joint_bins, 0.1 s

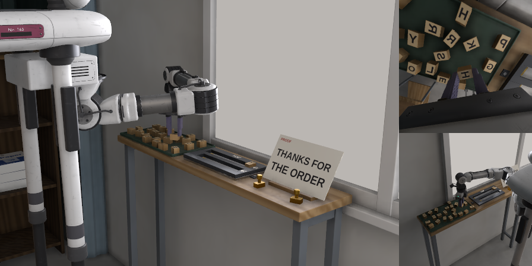R joints 35 94 -85 111 95 -93 43, 675 164 66, 1 0 -100, 55 -83 0, 31. Torso joints 684. Base. Camera -407 -1441 564, 58 77 -25, 80 -60 0

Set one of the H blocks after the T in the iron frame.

133 130 128 129 130 129 137 0 129 128 128 128
